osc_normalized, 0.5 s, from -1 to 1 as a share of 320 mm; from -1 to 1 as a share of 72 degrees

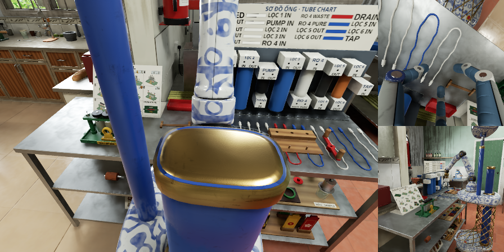R 431 -17 174, 0 1 -100, 0 100 1, 57, tips 0 -36 146, 31 19 147, -32 18 147. Base. Camera -317 16 649, 80 8 -59, 11 -99 0

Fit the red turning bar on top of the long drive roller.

[0.000, 0.000, 0.000, 0.000, 0.000, 0.000, 0.21, 0.000, 0.000, 0.000, 0.000, 0.000, 0.000, 0.000, 0.000, 0.000, 0.000, -0.230, 0.000]
